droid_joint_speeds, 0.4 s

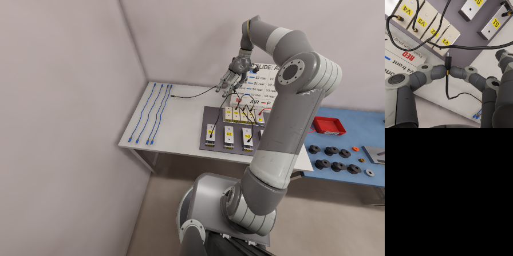R joints 13 42 32 65 -53 112 -152, 655 66 1037, -23 2 -97, -65 74 17, 5, tips 0 -17 159, 30 95 176, 0 11 161, -30 95 176. Torso joints 691. Base. Head 13 57. Camera 9 172 1547, 53 12 -84, 22 -98 0

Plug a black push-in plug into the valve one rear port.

[0.65, -0.27, 0.35, 0.77, 0.79, -1.24, 0.17, 1.00, 0.000, 0.003, 0.000, 0.000, 0.000, 0.000, 0.000, -0.003, -0.002, 0.000, -0.002, 0.000, 0.000, 0.000, 0.000, 0.000, 0.00, 0.00]
